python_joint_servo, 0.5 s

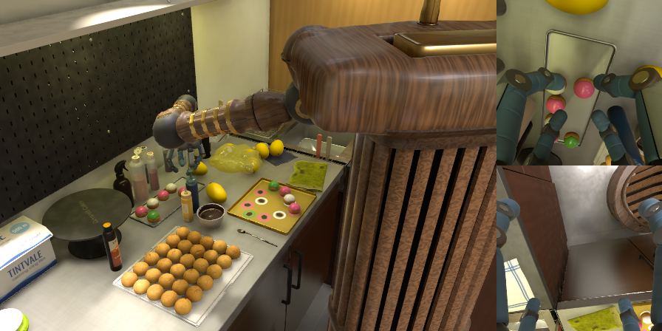R joints 89 69 -103 138 66 -97 -37, 426 -359 230, 0 0 -100, 4 100 0, 195, tips 0 -110 179, 109 0 179, 0 109 179, -109 0 179. L joints 66 69 -95 75 66 -83 121, 689 591 120, -2 10 -100, 31 -94 -10, 61, tips 0 40 179, 40 0 179, 0 -40 179, -40 0 179. Torso joints 520. Base. Camera -861 521 1035, 85 -11 -51, -13 -99 0
right.servo_j([1.548, 1.196, -1.797, 2.411, 1.155, -1.701, -0.649])
right.gripper.move(0.195)
right.move_thumb(0.000, -0.110, 0.179)
right.move_index(0.109, 0.000, 0.179)
right.move_middle(0.000, 0.109, 0.179)
right.move_ring(-0.109, 0.000, 0.179)
left.servo_j([1.151, 1.210, -1.654, 1.308, 1.148, -1.443, 2.104])
left.gripper.move(0.061)
left.move_thumb(0.000, 0.040, 0.179)
left.move_index(0.040, 0.000, 0.179)
left.move_middle(0.000, -0.040, 0.179)
left.move_ring(-0.040, 0.000, 0.179)
torso.move(0.520)
base.move(0.000, 0.000, 0.000)

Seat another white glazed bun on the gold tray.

right.servo_j([1.548, 1.196, -1.796, 2.411, 1.157, -1.702, -0.649])
left.servo_j([1.122, 1.166, -1.667, 1.085, 1.110, -1.326, 1.993])
left.gripper.move(0.060)
left.move_thumb(0.000, 0.039, 0.179)
left.move_ring(-0.041, 0.000, 0.179)
